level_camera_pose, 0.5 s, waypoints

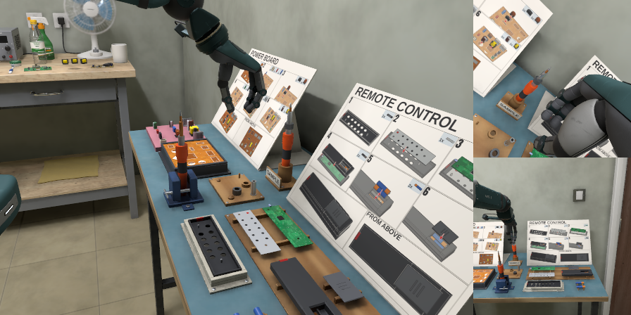R 12 210 755, 1 100 1, 96 -1 28, 22, tips 15 28 124, 24 66 126, 6 65 126. Base. Camera 431, 1 40 92, 100 -2 0
R503552439501600501596499528022t500500500i500500500m500500500 B500500500

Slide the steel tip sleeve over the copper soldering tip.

R512579439500600500596500528022
